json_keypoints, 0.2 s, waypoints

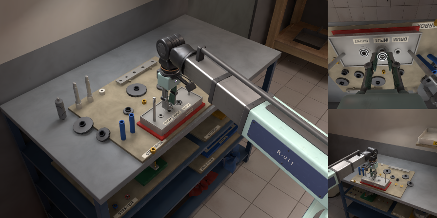R 700 -120 86, 0 0 -100, -2 100 0, 26. Base. Camera 125 540 826, 50 -55 -66, -73 -68 1
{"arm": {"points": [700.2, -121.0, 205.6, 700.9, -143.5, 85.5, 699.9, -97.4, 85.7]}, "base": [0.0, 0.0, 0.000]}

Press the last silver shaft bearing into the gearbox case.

{"arm": {"points": [701.7, -120.9, 205.5, 701.9, -138.9, 85.5, 700.6, -102.3, 85.5]}, "base": [-0.5, 0.0, 0.000]}
